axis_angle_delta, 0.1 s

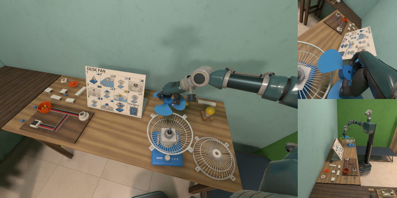R 502 -190 244, 4 1 -100, 52 85 3, 24, tips 16 20 107, 17 73 108, 6 46 62, -10 43 56, -22 42 51. Base. Camera 130 -20 724, 65 -12 -75, -19 -98 0

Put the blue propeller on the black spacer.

position: -6.0 0.9 0.5; rotation: 0.01 0.01 1.00 6.0; gripper: 0.9; thumb: 0.1 1.1 -0.3; index: 0.1 -1.0 -0.3; middle: 0.0 0.0 0.0; ring: 0.0 0.0 0.0; little: 0.1 -0.1 0.1
base: 0.0 0.0 0.0
